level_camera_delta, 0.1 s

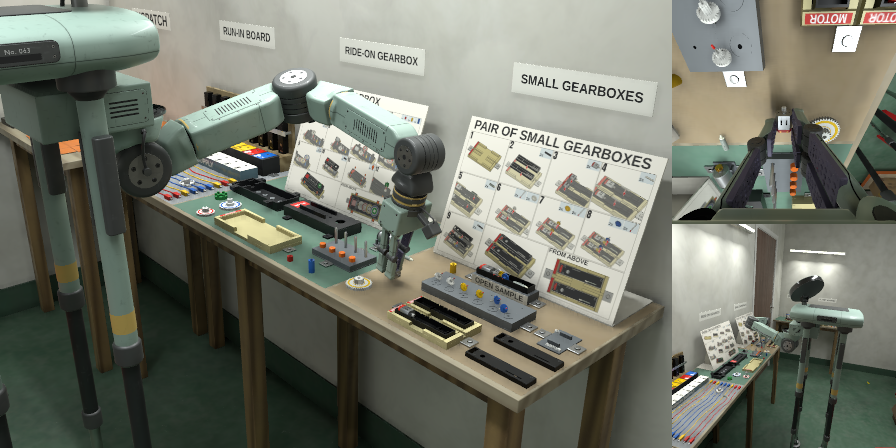R 107 589 1249, -16 97 19, -78 0 -63, 18. Base. Camera 628, 0 37 93, 100 1 0

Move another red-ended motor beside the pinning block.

R502514499500498499493 B500500500
